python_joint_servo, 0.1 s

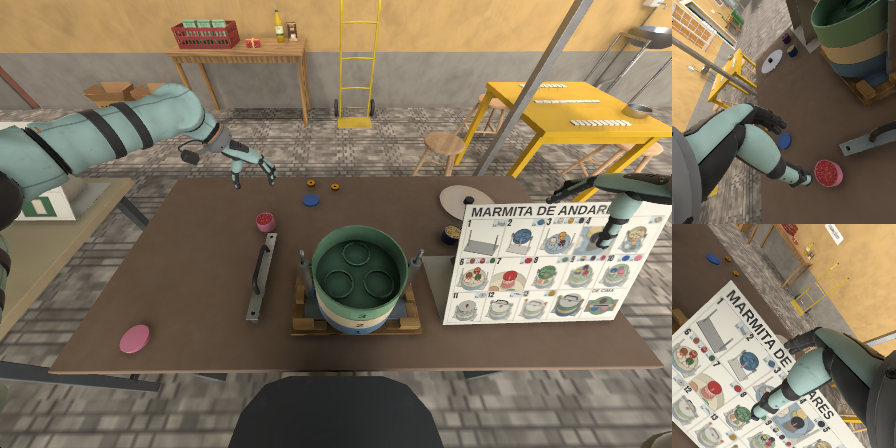R joints 52 130 -51 126 122 -42 21, 393 -412 287, 0 0 -100, 99 17 0, 81, tips 13 -10 103, 18 89 104, 3 90 105. L joints 89 61 -79 74 142 -72 -28, 586 207 203, -4 7 -100, -30 95 8, 68, tips 13 1 105, 18 -80 105, 4 -79 105. Torso joints 238. Base. Head 0 43. Camera 144 -1 578, 63 0 -77, 0 -100 0
right.servo_j([0.901, 2.262, -0.884, 2.195, 2.129, -0.727, 0.366])
right.gripper.move(0.081)
right.move_thumb(0.013, -0.010, 0.103)
right.move_index(0.018, 0.089, 0.104)
right.move_middle(0.003, 0.090, 0.105)
left.servo_j([1.548, 1.062, -1.375, 1.286, 2.471, -1.264, -0.490])
left.gripper.move(0.068)
left.move_thumb(0.013, 0.001, 0.105)
left.move_index(0.018, -0.080, 0.105)
left.move_middle(0.004, -0.079, 0.105)
torso.move(0.238)
base.move(0.000, 0.000, 0.000)
head.move(0.000, 0.750)

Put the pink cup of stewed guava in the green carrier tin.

right.servo_j([0.905, 2.265, -0.883, 2.194, 2.135, -0.730, 0.363])
left.servo_j([1.488, 1.065, -1.427, 1.277, 2.383, -1.052, -0.491])
left.move_index(0.018, -0.079, 0.105)
left.move_middle(0.003, -0.080, 0.105)
torso.move(0.237)
